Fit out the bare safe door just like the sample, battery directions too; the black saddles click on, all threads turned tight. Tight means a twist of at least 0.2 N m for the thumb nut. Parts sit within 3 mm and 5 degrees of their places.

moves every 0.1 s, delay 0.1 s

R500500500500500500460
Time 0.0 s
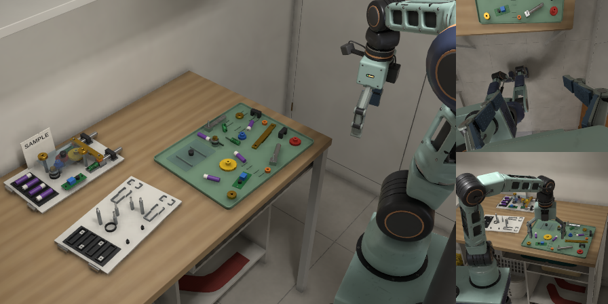C540 R584693516499600500548500588138e609598435

R493504502500496500460
R483511505500490499460
R471520508501482498460
R460528511501474498460
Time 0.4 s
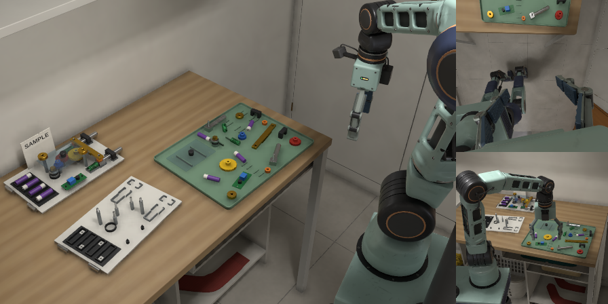C540 R577698518501600501533499594099e601597439

R454531513501471498460
R452531515501471498460
R452531515502470499472
R453532515501470499500
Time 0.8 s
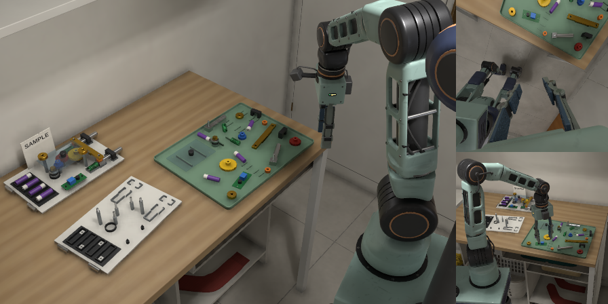C540 R556712523504600502489498599042e567599446

R454532515501470499500
R453532515501470500500
R452532514501470500500
R452531514501471500500
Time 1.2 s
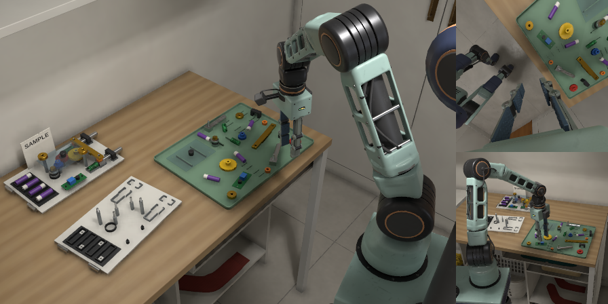C540 R535726530504600505446499584042e549607455

R452532514500471500500
R453533514500471500500e472525521
R462529511500476500500
R475522507500484500500
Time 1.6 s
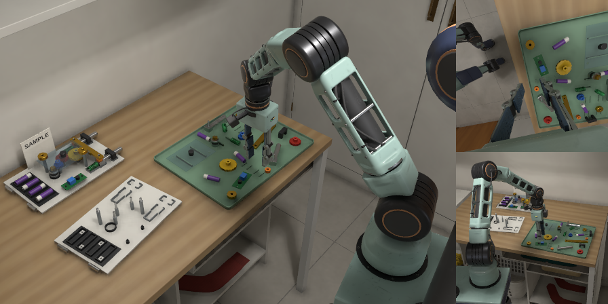C540 R516741535504600505417500555042e536618464

R487513504500492500500
R495505502501497501500
hold
hold
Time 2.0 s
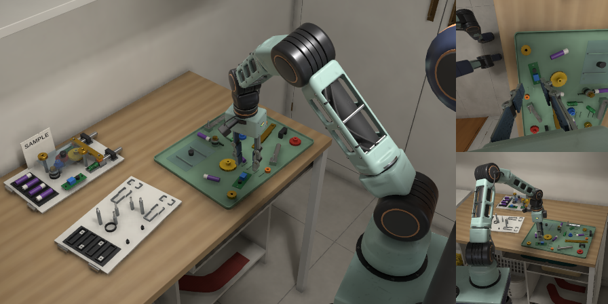C540 R512744536503600506413500549042e534620466

hold
B504499497
B515498489
B530496478
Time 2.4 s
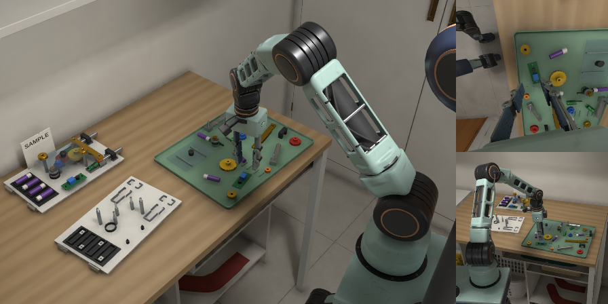C540 R512744538503600507413499550042e533620469

B543493469
B552491462
B556490460
B556490460
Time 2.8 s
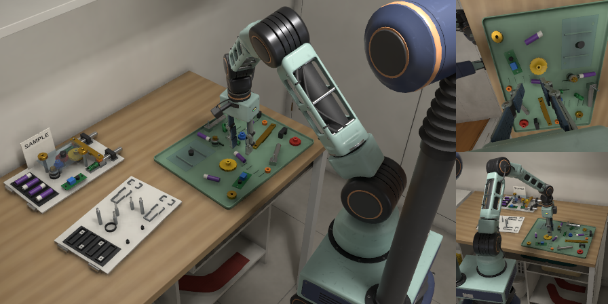C540 R507744561504600506419499559042e520620489

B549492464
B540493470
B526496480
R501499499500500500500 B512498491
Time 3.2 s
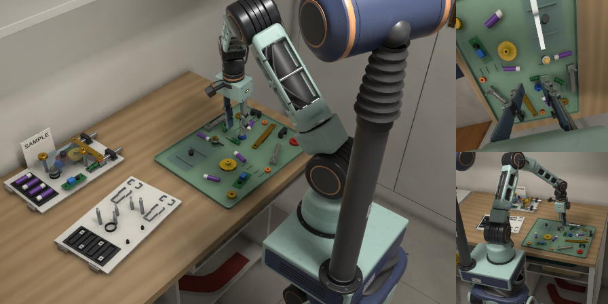C540 R505744580505600505425500566042e512620507

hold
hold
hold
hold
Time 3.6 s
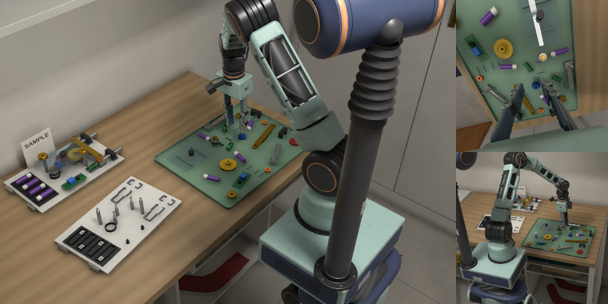C540 R505744580505600505425500566042e512620508

hold
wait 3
R499501498500509500500
R497501497500520500500
R495502495500529500500
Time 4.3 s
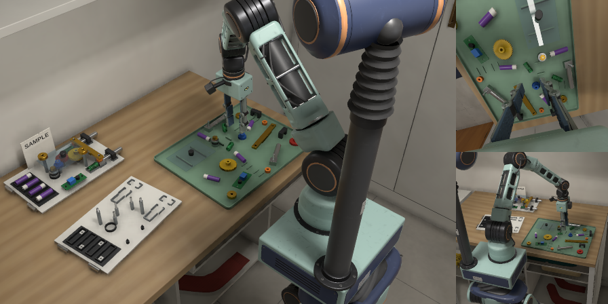C540 R505744580505600505432500573042e510621507

R494503494500537500500
R494503494500540500500e481510493
R494503494501540500500e481511493
R493504493500539500500e484511494
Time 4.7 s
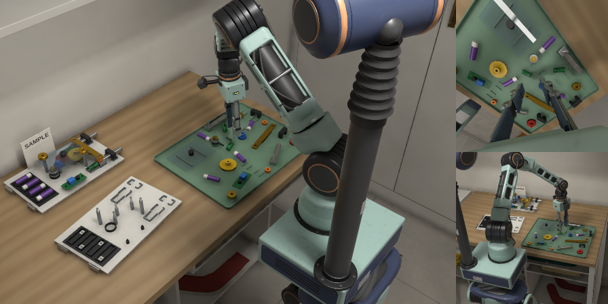C540 R502745577507600501481500598042e502625504

R494504493500538500500e486511495
R495505495500531500500e489509497
R497505496500522500500e492506499
R498503498500511500500e496503499
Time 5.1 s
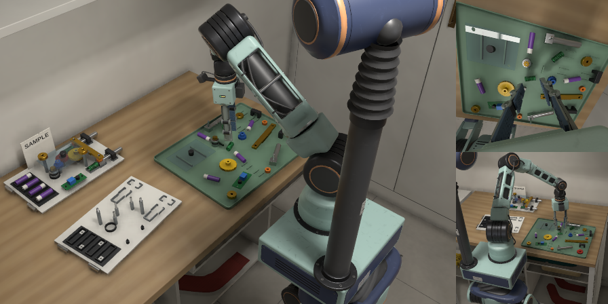C540 R499747574506600497533500594042e497629503

R500501500500503500500
hold
hold
hold
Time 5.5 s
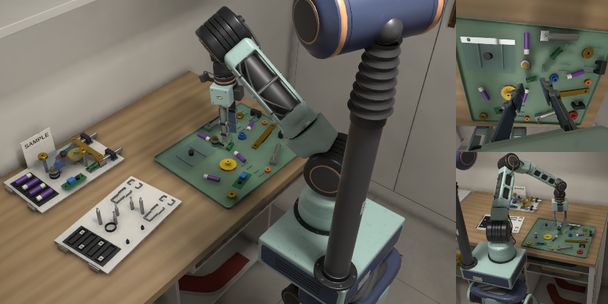C540 R499748574506600497538500592042e497630503

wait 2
R500507500
R499514499
R500517500500499501500
R500514500
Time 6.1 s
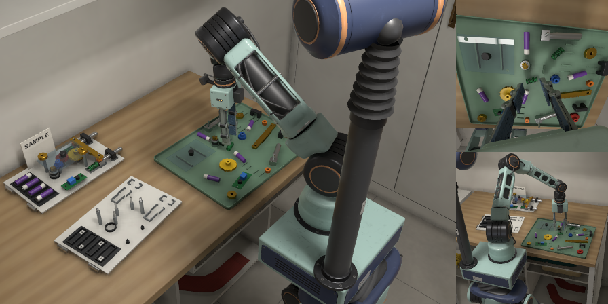C540 R499752574506600497538500592042e496632505

R500511500500500500500
R499508500
R500504500
hold
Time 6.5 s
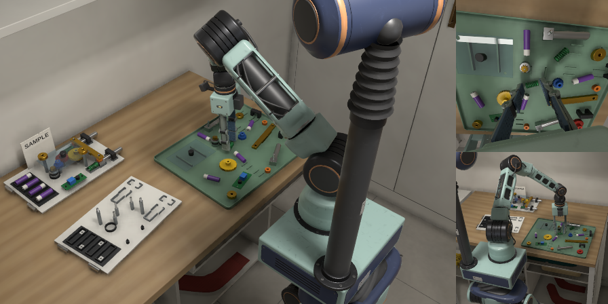C540 R499757574506600497538501593042e496633506

hold
hold
R500500500500500500480
hold
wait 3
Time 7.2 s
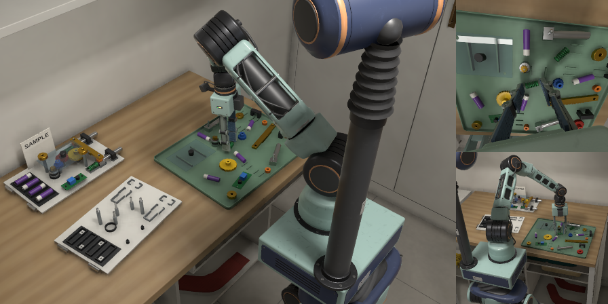C540 R499756574506600497538501593040e496633506

hold
hold
hold
R500498500
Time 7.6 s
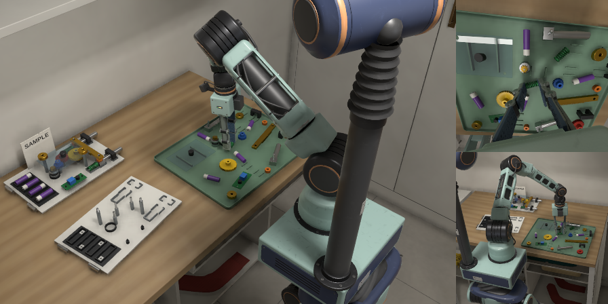C540 R499756574506600497538501593031e496633506

R500491500
R499481499
R496471494e503486484
R490466486500501500500e502482476
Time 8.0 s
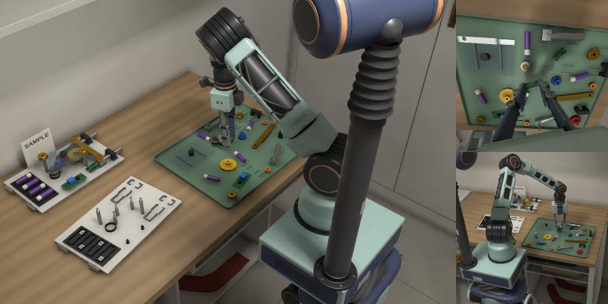C540 R498748573505600497538500593031e497629502

R479472471500503500500e500482467
R469481457500504500500e497484461
R464489451499503499500
R462493449499503499500
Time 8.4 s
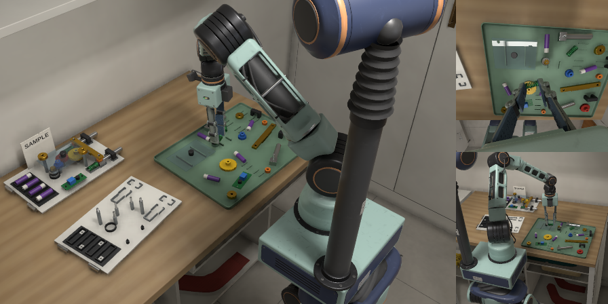C540 R487739556505600497542500591031e497621486

R461495448499504500500
R463494450500504501500e499494463
R463494449499504500500e499497463
R463494450499504500500e501498467
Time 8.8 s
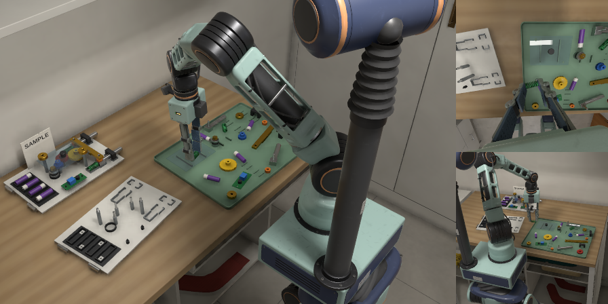C540 R470736533506600497548500588031e497618468

R463495451500504500500e502499469
R462495449500504501500e501501469
R461497449499504501500e499504471
R464501452499504500500e496507475
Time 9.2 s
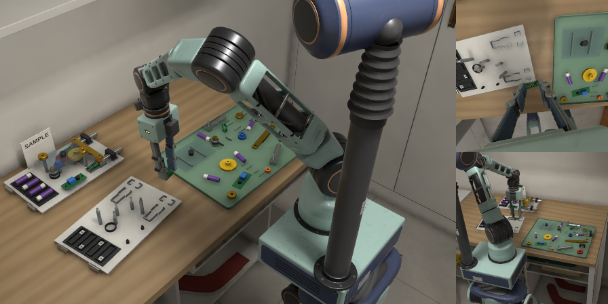C540 R453734510505600497553500585031e497619454

R474508465e494508483
R485512480500501501500e494507491
R493509492
R499503498
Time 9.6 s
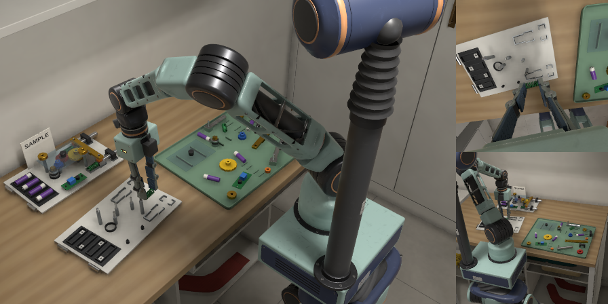C540 R445738500505600496555500583031e495622449

hold
hold
hold
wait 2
R500501499499500499500
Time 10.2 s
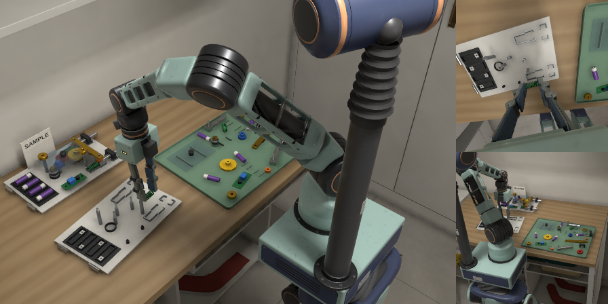C540 R446738499505600496555501583031e495622449

R501504499
R501513499
R500522499
R500525500
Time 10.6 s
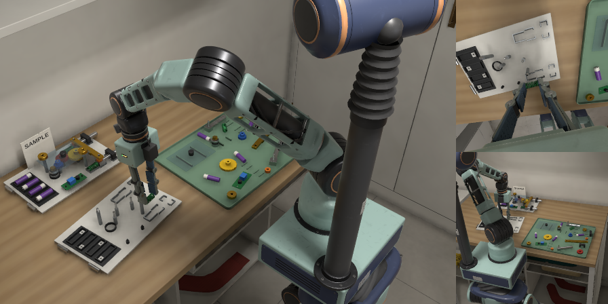C540 R446743499506600495555501583031e492624450

R500524500
R500517500
R500509500
R500504500
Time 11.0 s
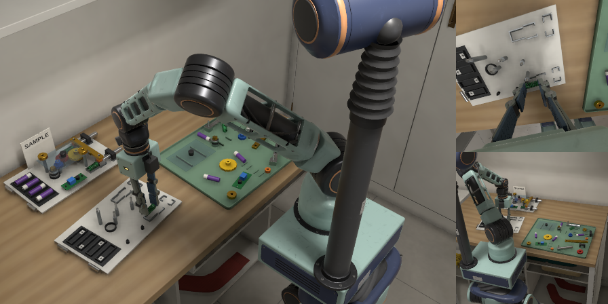C540 R446751499506600495555501583031e489628451

hold
hold
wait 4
R500501500
R501503500500501500500
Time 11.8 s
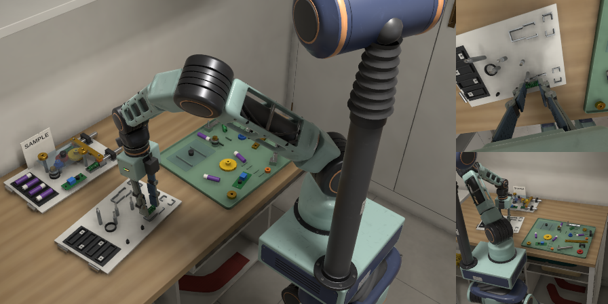C540 R446752499506600495555501583031e489628451

R501504500
R500504500
R500504500e497504498
R500504500
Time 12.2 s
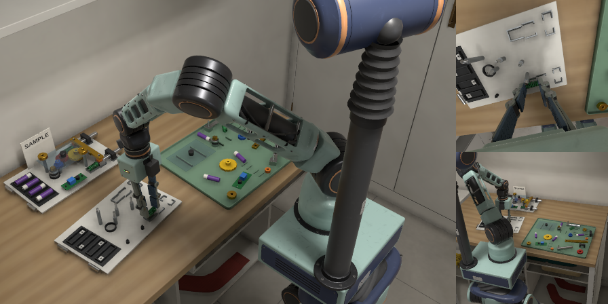C540 R446754499506600495556501583031e488629451

R500504500
R500505500
hold
R500501500
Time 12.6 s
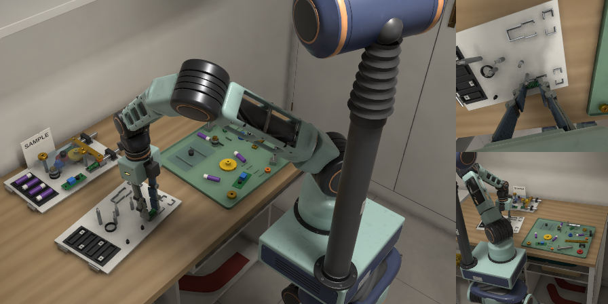C540 R446755499506600495556501583031e487630451

R500500500
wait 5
R500500499500500500510
R500500499500500500507
hold
hold
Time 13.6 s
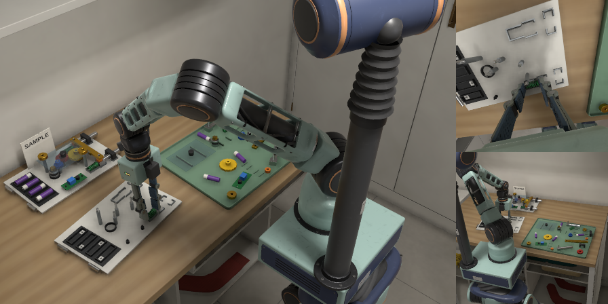C540 R446755499506600495556501583038e487630451

R500495501
R500486501
R500475500
R501465500
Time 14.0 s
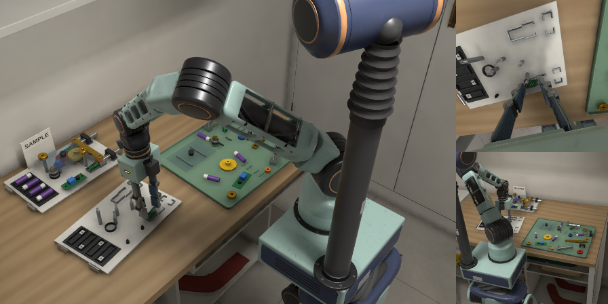C540 R446751499506600495556501583038e490627450

R505466514500494500500
R513474536500485500500e508488519
R520487553499478499500e501494530
R522497560500474500500e498499537
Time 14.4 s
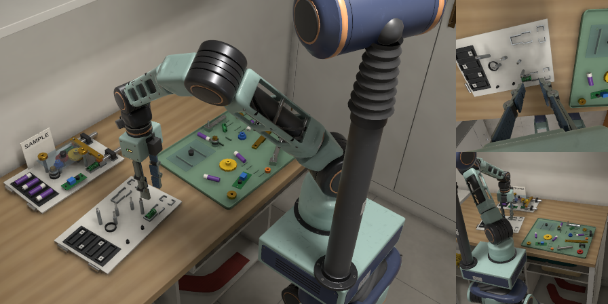C540 R450738509506600496542501591038e494621458

R522503561500473500500e497502540
R523504561500473500500e497504541
R523505561500473500500
R523505562500473500500
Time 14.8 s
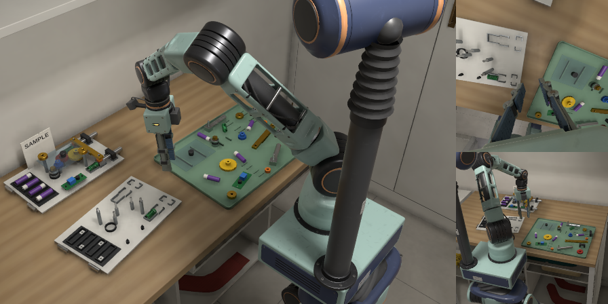C540 R460739537507600498502501600038e493623477

R522504561501474500500
R523505562501473500500e505511542
R523505562500473500500e506514542
R523505562500473500500e509515544
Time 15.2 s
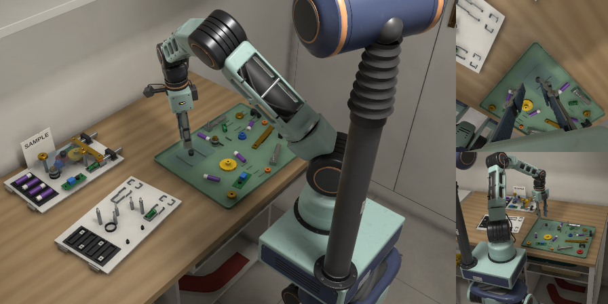C540 R469741564507600501462502593038e495628496

R522507561501473501500e512516544
R522511561501473501500e514520545
R518514549501478501500e512520537
R512516531501486501500
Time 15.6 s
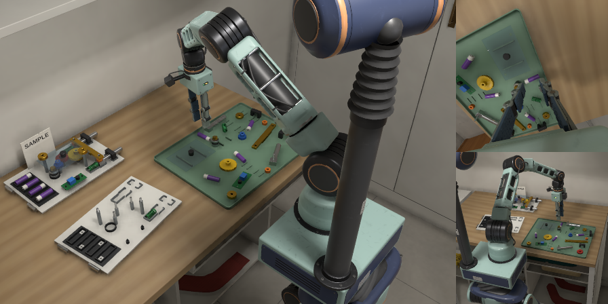C540 R479745591505600503429501571038e500637516

R505513514501493500500
R500507505
hold
hold
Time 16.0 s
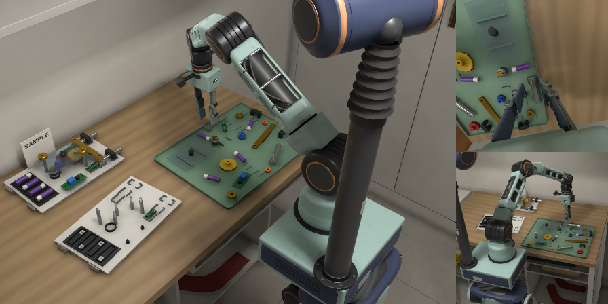C540 R481749598505600504423501564038e501640519

hold
hold
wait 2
R500501499500500501494
R501503499
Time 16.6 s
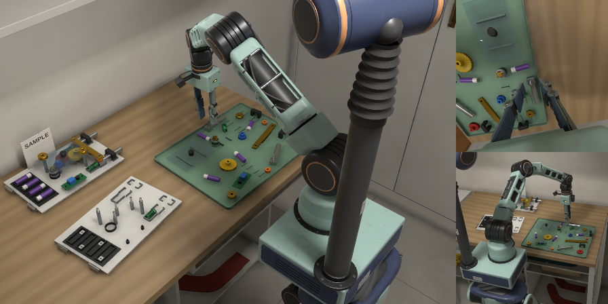C540 R481749597504600505423500564038e501640519

R501505499
R501506499
R501506499
R501506499
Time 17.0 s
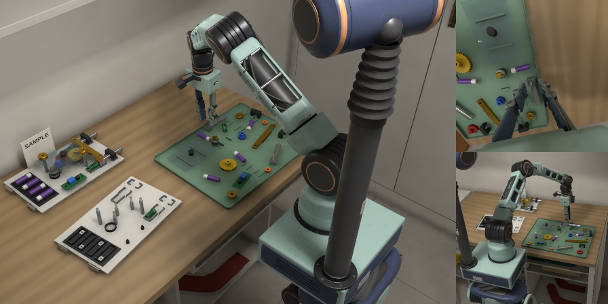C540 R482751597504600505423500564032e501640520

R500505500
R500505500
R500506500
R500506500
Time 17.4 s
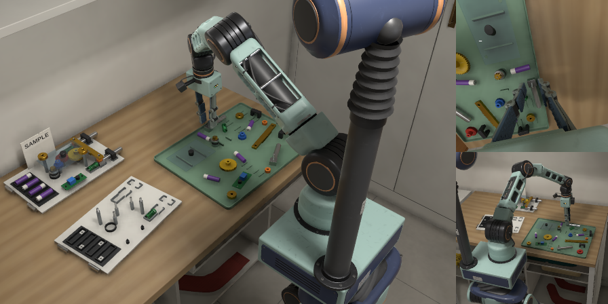C540 R482754597504600505423500564032e501641520

R500505500
R500505500
hold
hold
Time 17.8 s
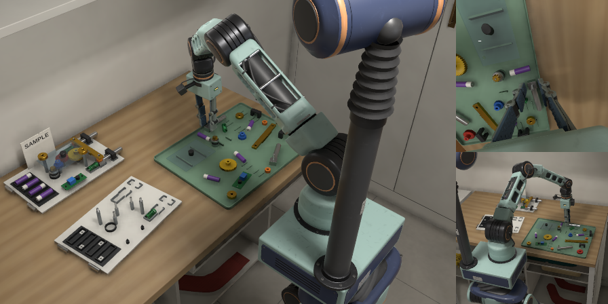C540 R482756597504600504423500564032e500642521

hold
R500500500500500500480
hold
hold
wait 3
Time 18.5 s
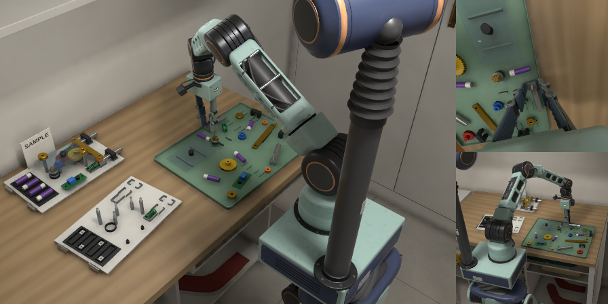C540 R482756597504600505423500564028e500642521

hold
hold
hold
hold
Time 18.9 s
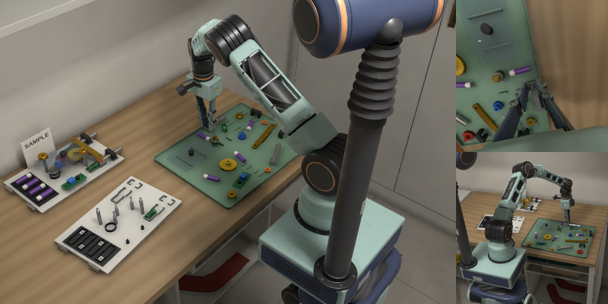C540 R482756597504600505423500564021e500642521

R500496500
R500488500
R499477498
R498466493
R494466481
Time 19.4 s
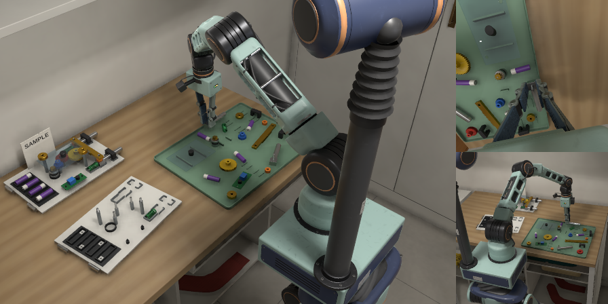C540 R482749596504600504423500564021e502637518

R487474462500499500500e496473466
R481483447500498499500
R479489442500498499500
R480493441
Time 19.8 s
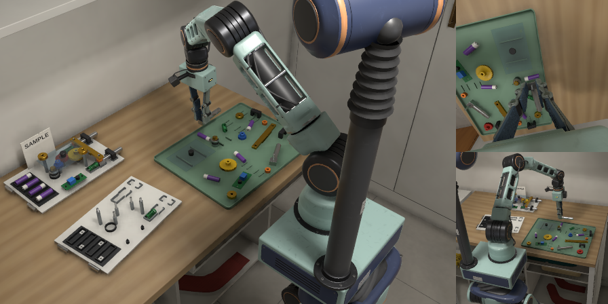C540 R475739578503600505422499562021e501624501

R481495443499498500500
R480494443e501484464
R480494442499498500500e501485463
R480494442500498499500e504487465
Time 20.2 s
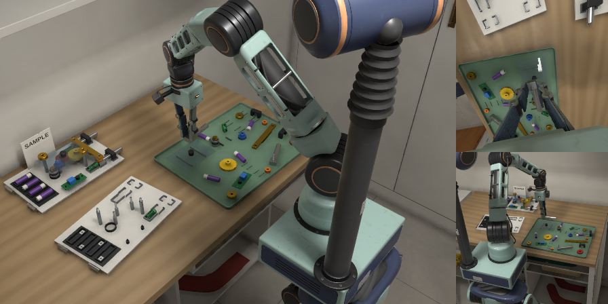C540 R467737553503600505420499560021e502616485

R480494443500498499500e506489468
R480494443499498500500e507490469
R480495442499498500500
R480498444500498500500
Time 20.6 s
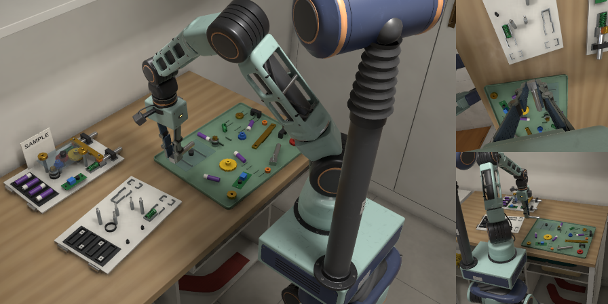C540 R458734527503600505418500558021e505612471

R480503443500498500500
R484513453
R491526473499499500500
R496530491e482513498
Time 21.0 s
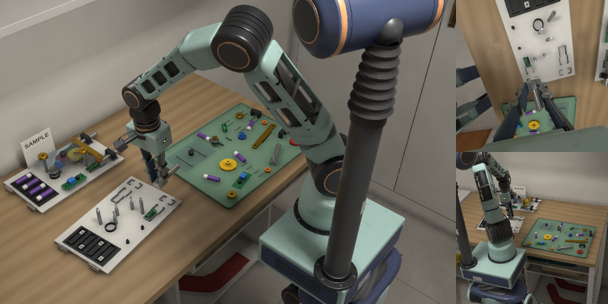C540 R451738505504600506417500556021e503613463

R499526498
R500517500
hold
hold
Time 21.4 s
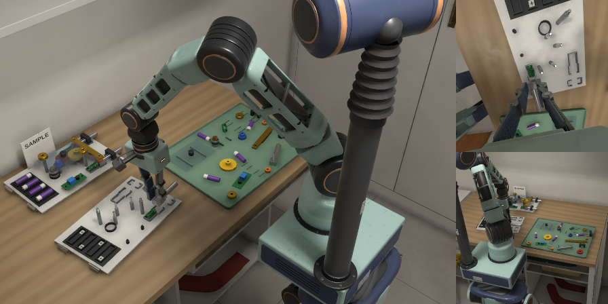C540 R450748503503600505417500556021e499616463

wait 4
R500500500
hold
hold
hold
R500500500
R499501501
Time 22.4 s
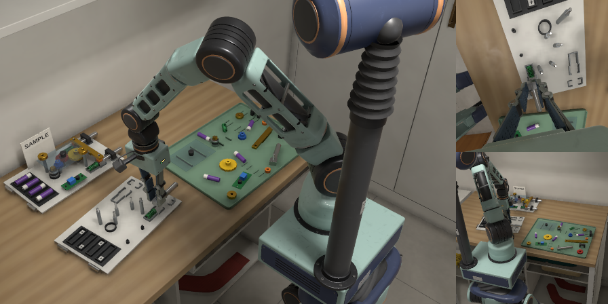C540 R450748503503600505417500556021e499617463

R499503501
R499503501
R499503501501500500500
R499503501
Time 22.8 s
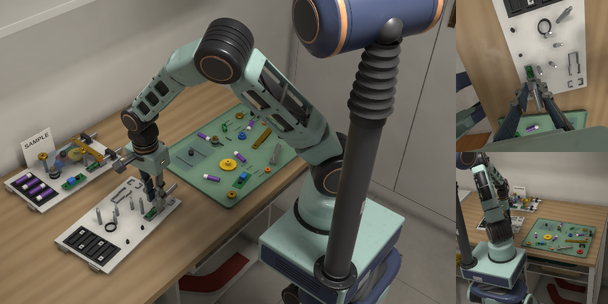C540 R450749504503600505417500556021e497618463

R499503500
R499503500
R500504500
R500504500
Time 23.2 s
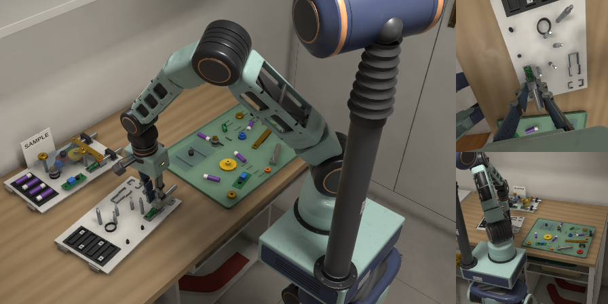C540 R450751504503600505417500556021e496618464

R500504500
R500504500
R500504500
R500504500
